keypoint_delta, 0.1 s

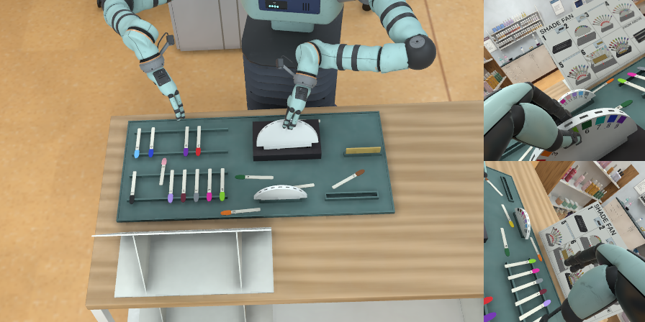R -264 1344 1131, 0 100 0, 51 0 -86, 81, tips 13 -10 103, 18 89 104, 3 90 105. L 42 1474 1156, -36 91 -21, 0 23 97, 7, tips 12 -29 106, 17 -48 107, 3 -48 107. Base. Camera 1605, -5 82 57, 100 6 0

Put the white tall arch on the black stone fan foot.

R500500500t500500500i500500500m500500500 L499500501500499494500502507t500483494i500507498m501510495 B500500500
